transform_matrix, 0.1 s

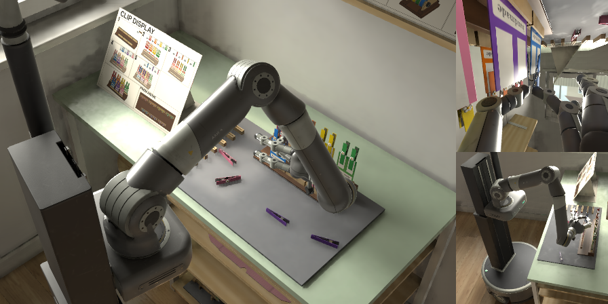R 616 153 153, 16 98 -15, -98 17 7, 4, tips 0 -17 175, 30 94 177, 0 10 177, -30 94 176. Base. Camera -231 -852 1361, 38 61 -69, 84 -54 0
matrix: -0.095 -0.982 0.163 0.616 -0.131 0.175 0.976 0.153 -0.987 0.072 -0.145 0.153; gripper: 0.004; thumb: 0.000 -0.017 0.175; index: 0.030 0.094 0.177; middle: 0.000 0.010 0.177; ring: -0.030 0.094 0.176
base: 0.000 0.000 0.000

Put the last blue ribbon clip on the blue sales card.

matrix: -0.096 -0.982 0.163 0.616 -0.131 0.175 0.976 0.153 -0.987 0.072 -0.146 0.153; gripper: 0.006; thumb: 0.000 -0.019 0.176; middle: 0.000 0.012 0.177
